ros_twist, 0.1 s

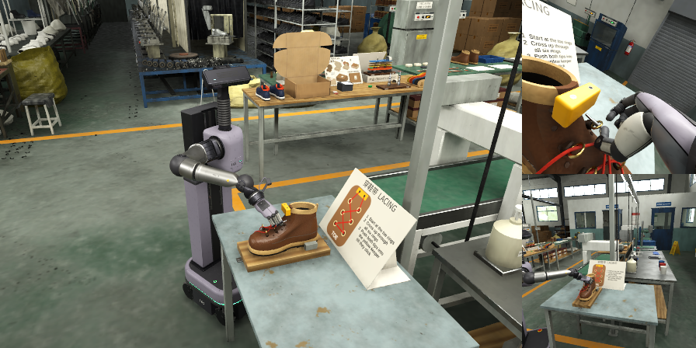R 643 -278 156, 31 35 -88, 91 -39 16, 4, tips 14 27 90, 15 52 91, 6 37 62, -8 34 55. Base. Camera 1423 -1220 968, -61 66 -44, 74 68 -1

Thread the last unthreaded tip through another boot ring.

twist: {linear: {x: -0.011, y: 0.001, z: 0.009}, angular: {x: 0.00, y: 0.00, z: 0.00}}
gripper: {position: 0.004}
thumb: {thumb_x: 0.000, thumb_y: 0.000, thumb_z: 0.000}
index: {index_x: 0.000, index_y: 0.000, index_z: 0.000}
middle: {middle_x: 0.000, middle_y: 0.000, middle_z: 0.000}
ring: {ring_x: 0.000, ring_y: 0.000, ring_z: 0.000}
cmd_vel: {linear: {x: 0.000, y: 0.000}, angular: {z: 0.00}}
